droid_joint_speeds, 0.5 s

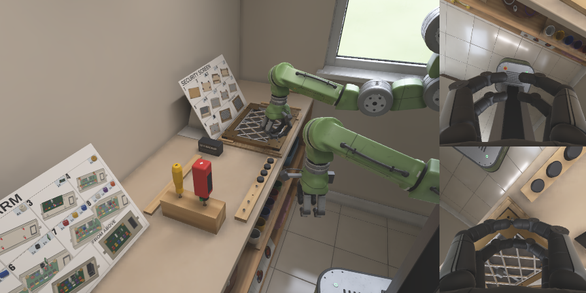R joints 12 -16 76 43 47 -129 0, 497 -279 78, 0 1 -100, 82 57 1, 3, tips 18 -11 131, 18 8 131, -18 6 130, -18 -6 130. L joints -21 -51 92 60 136 126 -104, 374 84 73, 0 0 -100, 16 -99 0, 16, tips 18 16 131, 18 -16 131, -18 -16 131, -18 16 131. Torso joints 786. Base. Camera 467 685 676, 22 -80 -56, -97 -24 -3

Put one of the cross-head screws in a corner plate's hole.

[0.05, 0.02, -0.07, 0.01, -0.05, 0.07, -0.06, 1.00, 0.000, 0.000, 0.000, 0.000, 0.000, 0.000, 0.000, 0.000, 0.000, 0.000, 0.000, 0.000, 0.00, 0.00, 0.00, 0.00, 0.00, 0.00, 0.00, 0.87, 0.000, 0.000, 0.000, 0.000, 0.000, 0.000, 0.000, 0.000, 0.000, 0.000, 0.000, 0.000, 0.000, 0.000, 0.000, 0.000]
